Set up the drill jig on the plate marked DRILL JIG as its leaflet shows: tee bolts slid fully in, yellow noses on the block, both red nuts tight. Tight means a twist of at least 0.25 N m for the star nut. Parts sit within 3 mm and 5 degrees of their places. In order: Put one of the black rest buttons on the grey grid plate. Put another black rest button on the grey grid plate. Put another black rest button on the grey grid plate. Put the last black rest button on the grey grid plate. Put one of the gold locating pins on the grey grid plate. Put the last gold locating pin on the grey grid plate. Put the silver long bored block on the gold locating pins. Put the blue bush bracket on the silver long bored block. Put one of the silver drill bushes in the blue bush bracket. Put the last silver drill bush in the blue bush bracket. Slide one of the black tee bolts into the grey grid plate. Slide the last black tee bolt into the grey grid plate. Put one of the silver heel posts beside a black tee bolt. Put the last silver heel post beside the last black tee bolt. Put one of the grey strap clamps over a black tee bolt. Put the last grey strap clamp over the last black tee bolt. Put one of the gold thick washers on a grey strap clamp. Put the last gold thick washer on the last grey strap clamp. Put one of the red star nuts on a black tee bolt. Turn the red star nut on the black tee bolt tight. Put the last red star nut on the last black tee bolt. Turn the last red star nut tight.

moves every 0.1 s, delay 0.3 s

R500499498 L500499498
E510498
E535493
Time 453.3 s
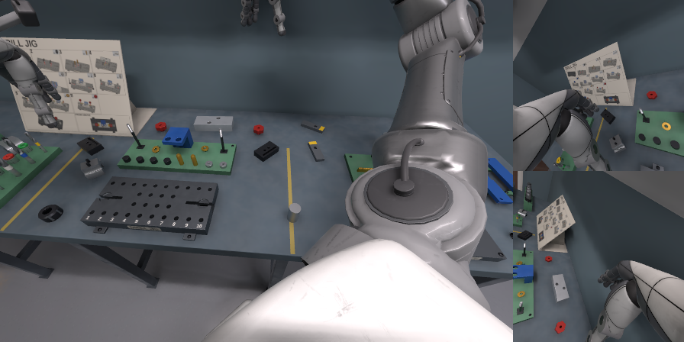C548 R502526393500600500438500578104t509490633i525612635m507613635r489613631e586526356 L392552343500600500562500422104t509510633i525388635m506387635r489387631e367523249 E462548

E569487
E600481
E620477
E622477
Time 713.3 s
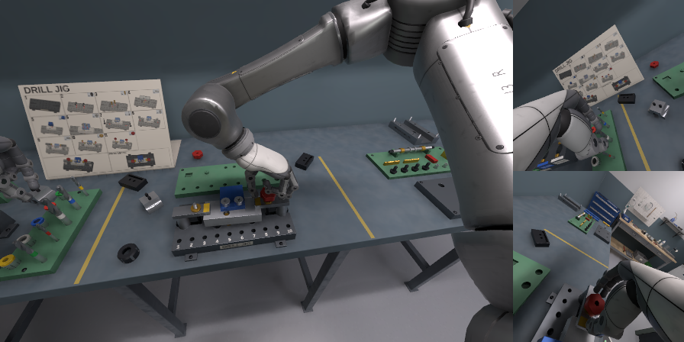C541 R507584330499600499600501510047t513519634i526582636m507582635r489544571e557499332 L390565314500600500538500408006t516466634i517433635m507453580r489457571e351515218 E491541

R501499500501441501500
R502499499501442500500e547497491
R502499499501442500500
R500499499500441501500e566509485
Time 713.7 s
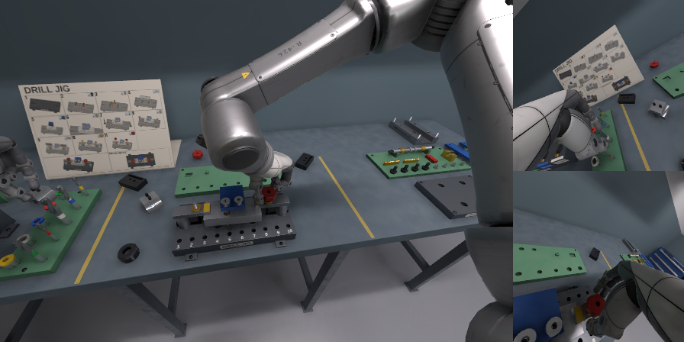C541 R507584331500600499558501582047t513519634i526582636m507582635r489544571e563494329 L390565315500600500538500408006t516466634i517433635m507453580r489457571e351515218 E491541

R501499499500441501500
R501499499500442501500t500502500i500498500m500499500e567520479
R501498499500452502500t501505500i500495500m500495500
R501498500500464503500t501505500i500495500
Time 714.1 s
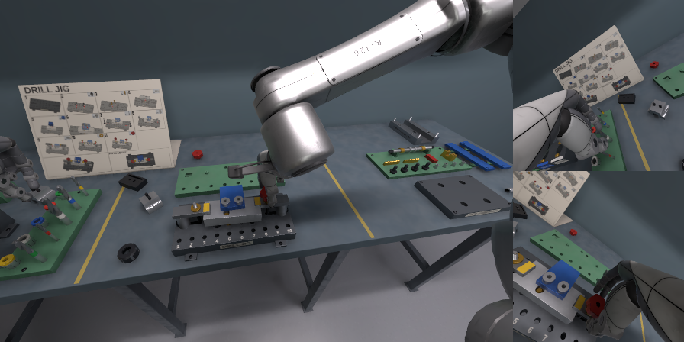C541 R506584331502600499466501594047t513519634i526582636m507582635r489544571e592496322 L390565315500600500538500408006t516466634i517433635m507453580r489457571e351515218 E491541

R501499500500480502500t501505500i500495500m500495500
Rt501505500i500495500m500495500
Ri500495500m500495500
R500499499t500499500i500495500m500495500
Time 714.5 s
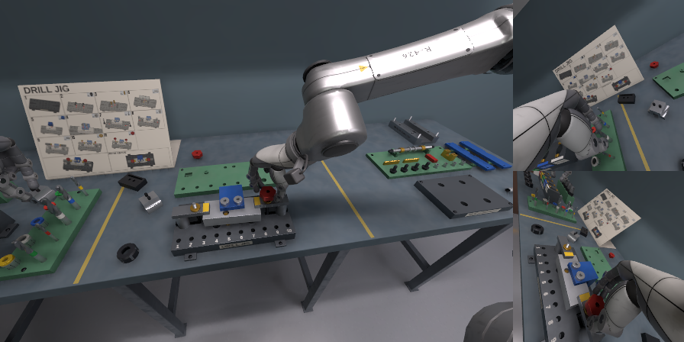C541 R506584331501600501423501564037t514524634i526577636m507577635r489544571e607502317 L390565315500600500538500408006t516466634i517433635m507453580r489457571e351515218 E491541

R500499499500499501500i500499500m500495500
Rt500504499i500498499m500499500
Rt501511498i499497499r500500499
R501499499500502500500t501511498m500500499r500500497
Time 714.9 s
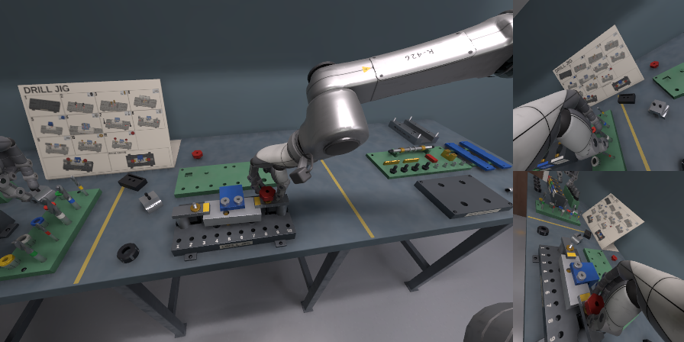C541 R506583331501600501422500563032t514524635i526573636m507572635r489544571e607503317 L390565315500600500538500408006t516466634i517433635m507453580r489457571e351515218 E491541

R502500499499511500500t501509498i499496499m500498498
R502500499499523500500t501508499i500495499m500496499r500500497e482489506
R502500498499538500500t501509499i499494499m500496499r500500497
R501500498500551500500t501510498r500500497
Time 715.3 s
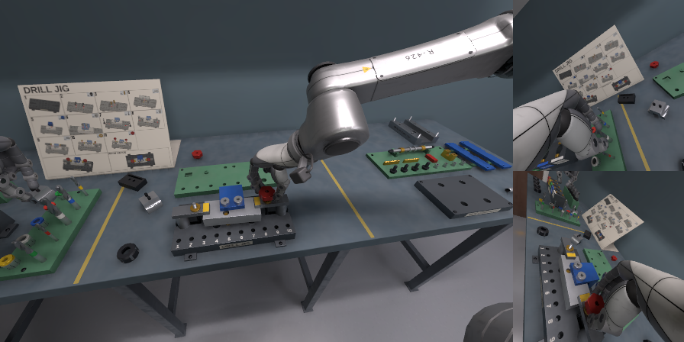C541 R506584331500600500426500567030t515527634i525573635m507573635r489544569e606502317 L390565315500600500538500408006t516466634i517433635m507453580r489457571e351515218 E491541

R500500499501558499500t501512497i499494498r500500497e432480523
R500500499501559499500t501512497i499493498m500496498r500501497
R501500498501559498500t501512497r500501497e430490516
R501499498501558498500t501512498r500501497
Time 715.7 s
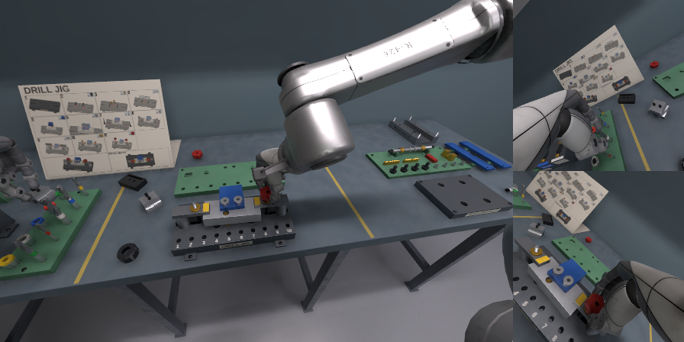C541 R506584331499600498473501596030t515527634i525573636m507572635r489544566e595497321 L390565315500600500538500408006t516466634i517433635m507453580r489457571e351515218 E491541

R502499498500559498500t501512498
R501500498500559499500t501512498m499496499r500501498e461508509
R501500498500559499500t501512497
R501500498500559499500t501512497r499502499
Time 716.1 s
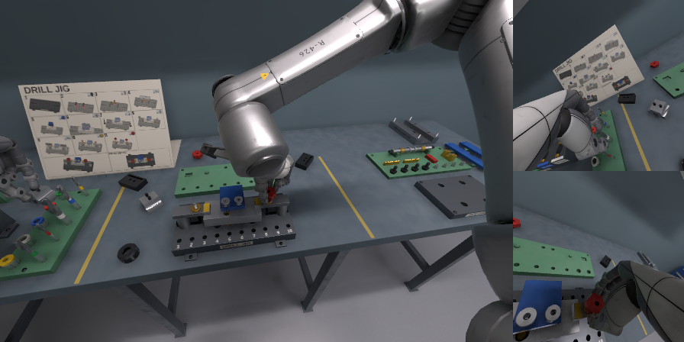C541 R507584331498600500555501583030t515527634i526573635m507572635r489545562e569493328 L390565315500600500538500408006t516466634i517433635m507453580r489457571e351515218 E491541

R501500499499559499500t501512497e491514508
R501500499499559500500t500511498
R500499499500559500500t500511498
R501500499500558500500t500511498
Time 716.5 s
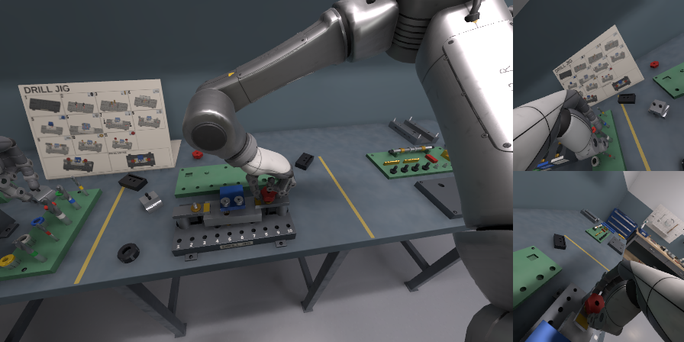C541 R507584330500600501600500501029t515527634i526573635m506572635r489547560e556499332 L390565314500600500538500408006t516466634i517433635m507453580r489457571e351515218 E491541

R501500499499558501500t500512497e525512504
R501500499499559501500t500512497
R501500499500559501500t500512497
R501499500500559501500t500511498e543503493
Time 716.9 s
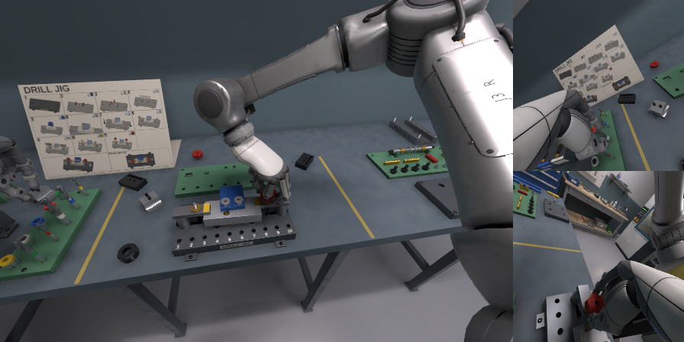C541 R507584330501600501574500433030t515527634i526573635m506572635r488547560e560503334 L390565314500600500538500408006t516466634i517433635m507453580r489457571e351515218 E491541

R501500500500559502500t500511498
R501500500500559502500t500511498
R501499500500559502500t500512497e548495479
R501500500500557502500t500510498i499495499m500497499
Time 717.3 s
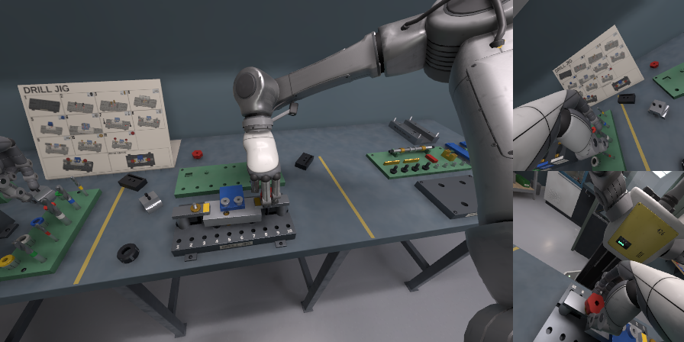C541 R506584330502600501488501401029t515527634i526573635m506572635r488547560e580504331 L390565314500600500538500408006t516466634i517433635m507453580r489457571e351515218 E491541

R501500500500548502500t500504500i500498500m500499500
R502499499500536502500t500499500i500501500m500501500
R501499499500521502500
R501500500i500501500m500501500
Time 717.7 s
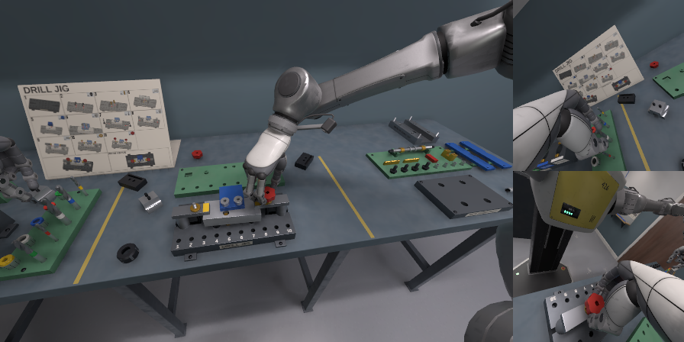C541 R506584330502600500421502439030t515526634i526573635m506572635r488547560e597501322 L390565314500600500538500408006t516466634i517433635m507453580r489457571e351515218 E491541

R501500500t500499500i500501500m500501500
R501499499500500500500t500498500i500503500m500503500
Rt499494500i500507500m500507500r500499503
Ri500507500m500508500r501497506
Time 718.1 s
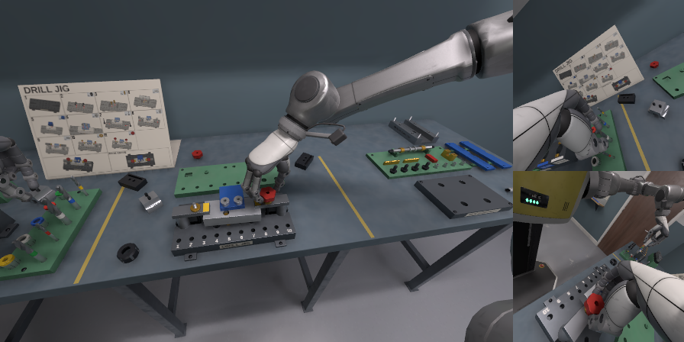C541 R506584331500600500411500455033t514525634i526574635m506573635r488547560e601499319 L390565315500600500538500408006t516466634i517433635m507453580r489457571e351515218 E491541

Rr501497507
Rr500498507
R501500500500499501500r500499505
R501500500500490501500
